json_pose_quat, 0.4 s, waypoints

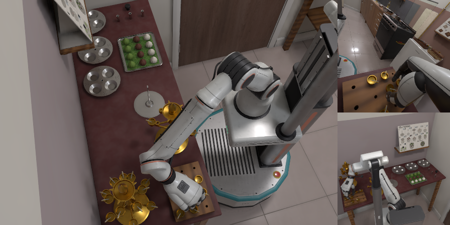R 389 401 58, -8 -4 -100, -78 63 4, 21, tips 21 37 177, 22 97 178, 9 61 105, -14 58 94, -31 56 85. Base. Camera 497 717 1358, -3 -47 -88, -100 7 0
{"arm": {"position": [0.389, 0.401, 0.058], "rotation": [0.046, 0.431, -0.901, 0.001], "gripper": 0.021, "thumb": [0.021, 0.037, 0.177], "index": [0.022, 0.097, 0.178], "middle": [0.009, 0.061, 0.105], "ring": [-0.014, 0.058, 0.094], "little": [-0.031, 0.056, 0.085]}, "base": [0.000, 0.000, 0.000]}

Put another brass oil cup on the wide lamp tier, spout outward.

{"arm": {"position": [0.388, 0.400, 0.042], "index": [0.022, 0.096, 0.178], "middle": [0.009, 0.062, 0.105], "little": [-0.030, 0.056, 0.085]}}
